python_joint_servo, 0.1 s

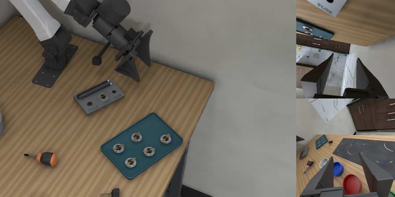R joints -58 0 145 54 22 85, 299 -353 110, 72 60 -36, 55 -80 -24, 75. L joints -1 -34 151 6 83 -4, 357 291 96, 84 -9 -54, 11 99 -1, 68. Camera 669 -586 1088, -20 61 -77, 94 35 3
right.servo_j([-1.010, -0.004, 2.538, 0.939, 0.391, 1.476])
right.gripper.move(0.075)
left.servo_j([-0.026, -0.602, 2.640, 0.107, 1.454, -0.062])
left.gripper.move(0.068)

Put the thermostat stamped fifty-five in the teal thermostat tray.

left.servo_j([-0.026, -0.596, 2.580, 0.195, 1.403, -0.168])
left.gripper.move(0.061)
